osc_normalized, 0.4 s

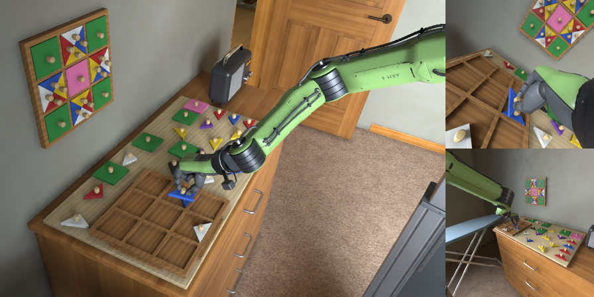R 330 -637 84, 7 -22 -97, 26 -94 23, 3, tips 15 34 124, 16 60 125, 6 44 72, -10 40 64. Base. Camera 900 -165 802, -66 -43 -61, -61 78 11

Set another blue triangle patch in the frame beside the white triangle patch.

[0.265, 0.324, -0.009, 0.176, 0.021, -0.390, 1.00, 0.000, 0.000, 0.000, 0.000, 0.000, 0.000, 0.000, 0.000, 0.000, 0.000, 0.000, 0.000, 0.000, 0.000, 0.000]
